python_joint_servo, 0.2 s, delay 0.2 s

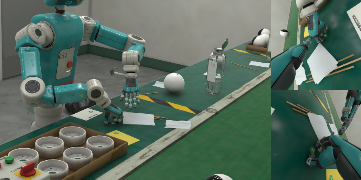R joints 41 34 -48 100 55 -61 -10, 363 -50 -1, -2 4 -100, 58 82 2, 10, tips 11 17 72, 11 45 73, 4 29 49, -6 26 43, -14 26 40. L joints 77 38 -81 107 65 -64 14, 361 42 58, -6 15 -99, -58 80 15, 19, tips 36 -69 49, 18 -94 64, 3 -101 68, -12 -95 64, -26 -82 56. Torso joints 272. Camera 1203 -1303 630, -49 81 -31, 84 54 7
right.servo_j([0.722, 0.595, -0.841, 1.753, 0.968, -1.065, -0.173])
right.gripper.move(0.010)
right.move_thumb(0.011, 0.017, 0.072)
right.move_index(0.011, 0.045, 0.073)
right.move_middle(0.004, 0.029, 0.049)
right.move_ring(-0.006, 0.026, 0.043)
right.move_little(-0.014, 0.026, 0.040)
left.servo_j([1.351, 0.666, -1.414, 1.859, 1.135, -1.118, 0.250])
left.gripper.move(0.019)
left.move_thumb(0.036, -0.069, 0.049)
left.move_index(0.018, -0.094, 0.064)
left.move_middle(0.003, -0.101, 0.068)
left.move_ring(-0.012, -0.095, 0.064)
left.move_little(-0.026, -0.082, 0.056)
torso.move(0.272)

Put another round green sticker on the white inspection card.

right.servo_j([0.715, 0.598, -0.841, 1.759, 0.964, -1.061, -0.170])
right.gripper.move(0.006)
right.move_thumb(0.012, 0.021, 0.072)
right.move_index(0.012, 0.041, 0.073)
right.move_middle(0.004, 0.028, 0.049)
left.servo_j([1.351, 0.667, -1.414, 1.862, 1.134, -1.119, 0.252])
left.move_ring(-0.012, -0.095, 0.065)
left.move_little(-0.026, -0.082, 0.055)
